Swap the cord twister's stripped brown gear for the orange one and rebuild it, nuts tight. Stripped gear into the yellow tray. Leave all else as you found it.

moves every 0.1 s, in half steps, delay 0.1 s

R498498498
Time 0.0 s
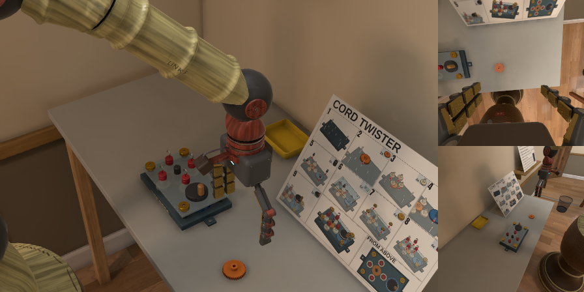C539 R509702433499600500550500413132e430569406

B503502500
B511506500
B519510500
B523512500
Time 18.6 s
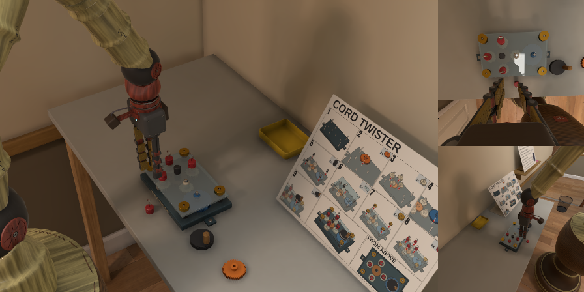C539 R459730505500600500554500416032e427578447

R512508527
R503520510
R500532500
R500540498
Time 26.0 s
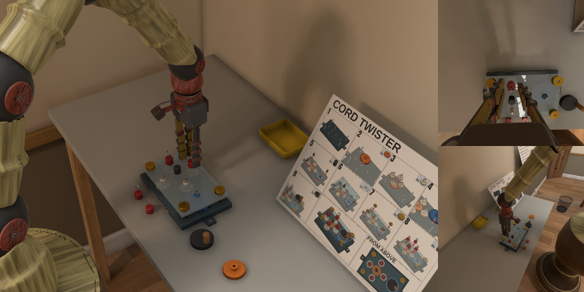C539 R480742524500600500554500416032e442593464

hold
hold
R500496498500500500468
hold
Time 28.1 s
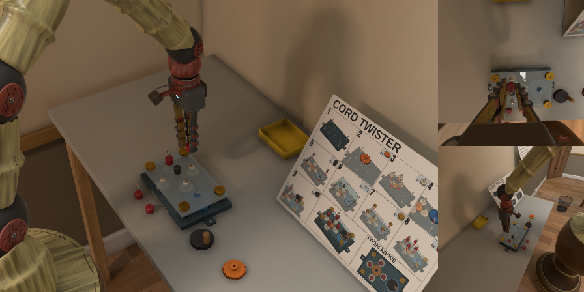C539 R479729524500600501554500416019e438587459

R461526556
R451538568
R448546572
R449550568
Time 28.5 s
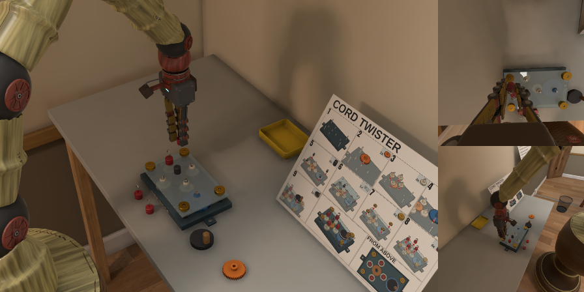C539 R471734536500600499554499416019e436592467

R457554556
R474554534
R490552514
R498542500
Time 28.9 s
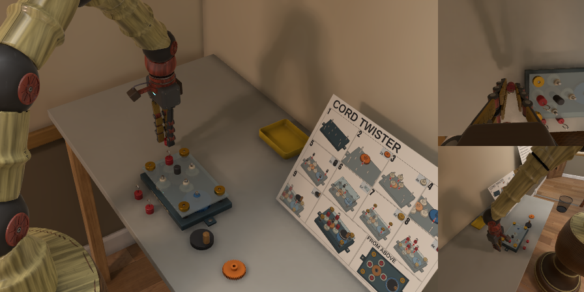C539 R463746548500600499554499416019e434602479

R499530496
R499518496
R500512498
hold
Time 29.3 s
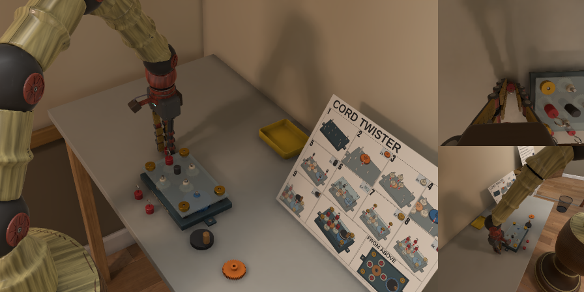C539 R463754548500600500554500416019e436606482

hold
hold
R499498496500500500513
R499496496
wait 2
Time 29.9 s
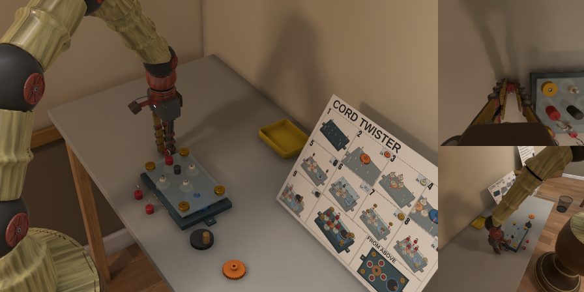C539 R463755549500600500554500416019e436607482

hold
hold
hold
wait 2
R498486498
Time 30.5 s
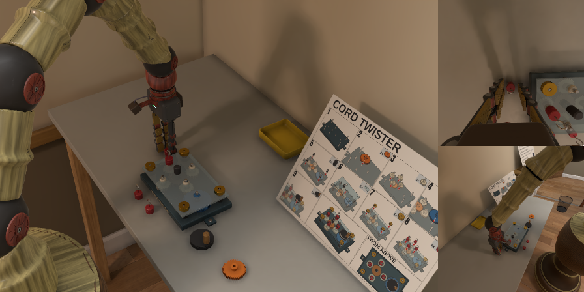C539 R463755548500600500554500416032e436607482

R498474498
R500452498
R499434496
R500422498
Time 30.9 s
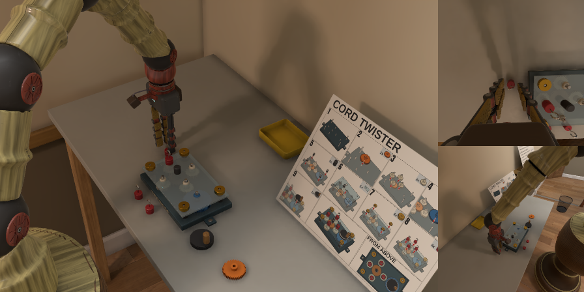C539 R462748549500600500554500416032e435604480

R499426494
R500438488
R503454477
R505470451
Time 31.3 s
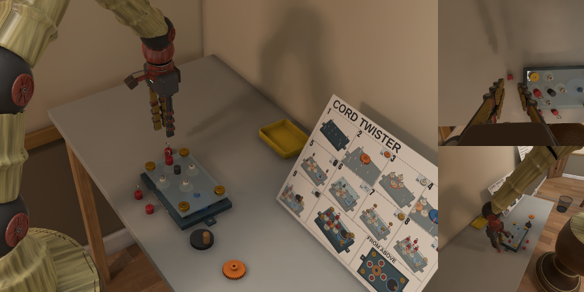C539 R463734547500600500554500416032e432595474

R508478428
R509482418
R507484424
R504496445
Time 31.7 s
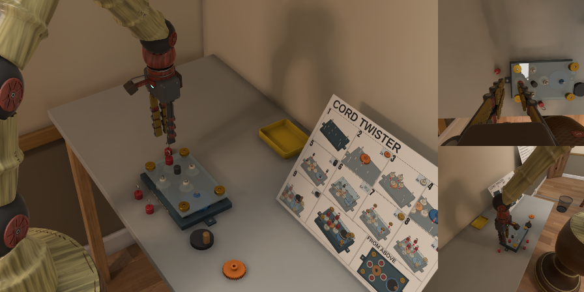C539 R464730533500600501554501416032e432588464

R503508465
R502524486
R499536494
R499542496
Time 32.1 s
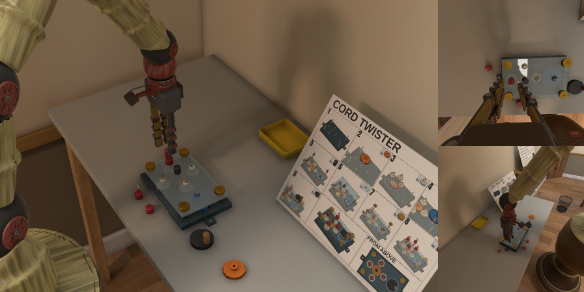C539 R465734527500600500554500416032e433587461

R500540498
R499534496
R497522496
R497510496
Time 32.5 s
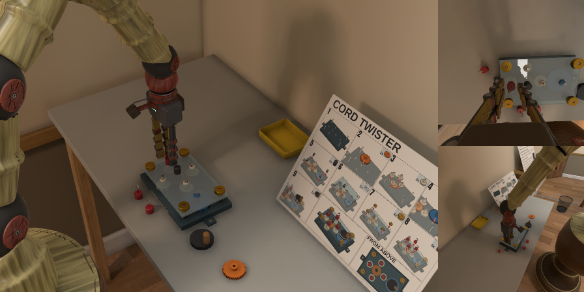C539 R465742527500600500554500416032e435592465

hold
hold
R500496498500500500468
hold
hold
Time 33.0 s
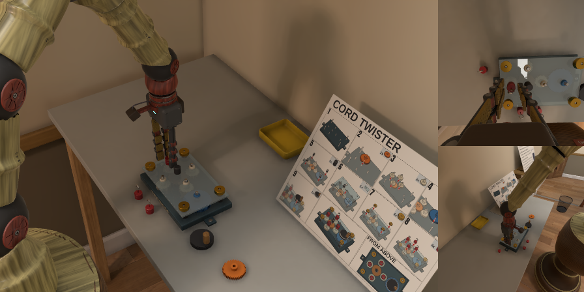C539 R465743527500600500554500416032e435593466

Re507498509
hold
hold
hold
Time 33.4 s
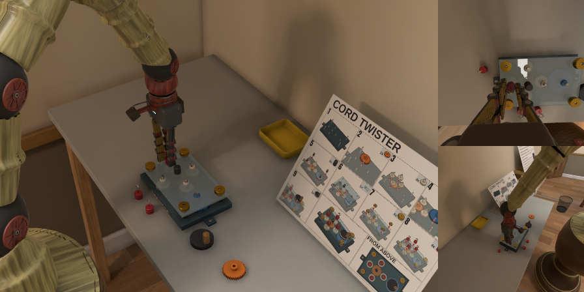C539 R465744527500600500554500416020e435592467

hold
hold
hold
R500486498
R500476498
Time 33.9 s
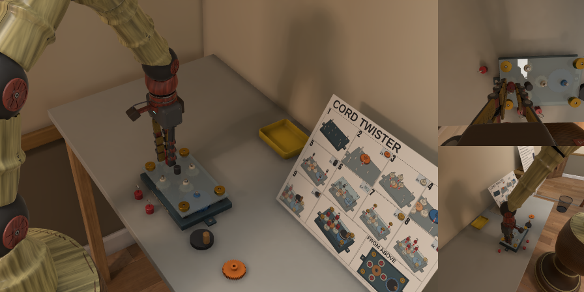C539 R465743527500600500554500416019e435592467

R500464498502500500500
R498458498
R496458499
R490468501
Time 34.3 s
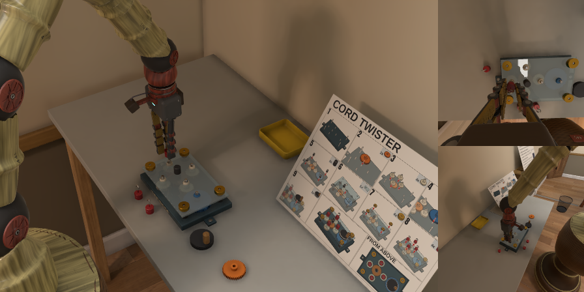C539 R465736527500600501554501416019e434589463

R479488509
R466508519
R450530529
R439542537
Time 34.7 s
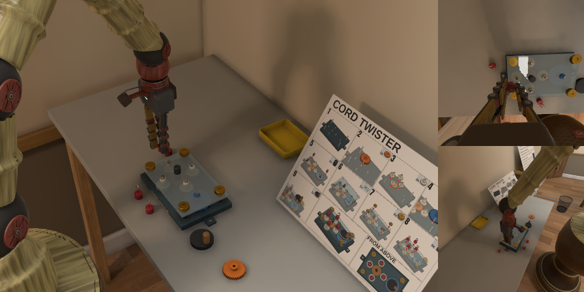C539 R460736530500600500554500416019e431588464

R439546537
R448546530
R468546517
R485542506
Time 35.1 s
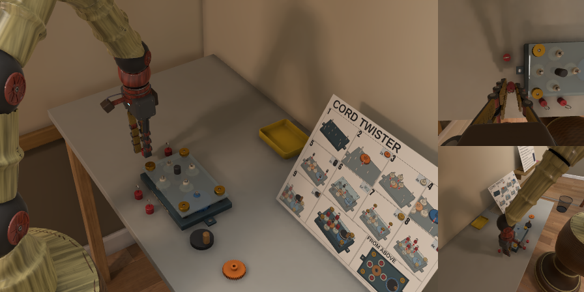C539 R448746538501600500554499416019e427595473

R496534499
R500522498
R500514498
R500510498
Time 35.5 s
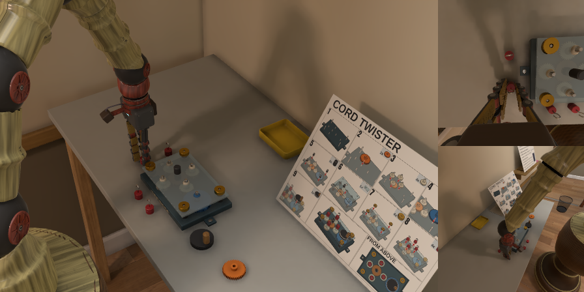C539 R447754538500600500554500416019e427600477

hold
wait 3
R499498496500500500512
R499496496
hold
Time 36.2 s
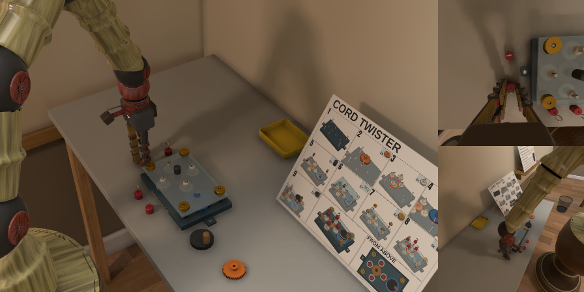C539 R447755539500600500554500416019e428601478

hold
hold
hold
hold
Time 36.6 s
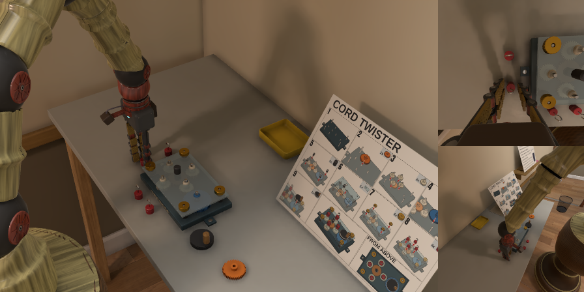C539 R447755538500600500554500416032e428601478

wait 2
R498486498500508500500
R498472498500516500500
R500450498500524500500
R501436496500528500500
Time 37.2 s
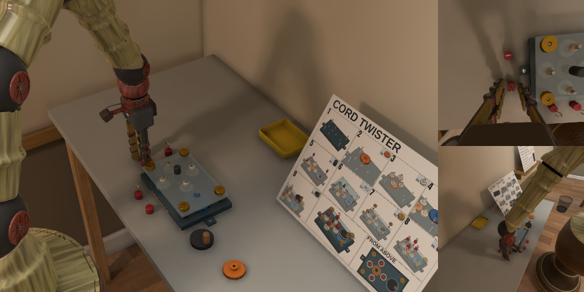C539 R447753539500600500549500413032e427599477

R505436489500528500500
R509448479500528502504
R522464456500528502500
R537476432500528500500
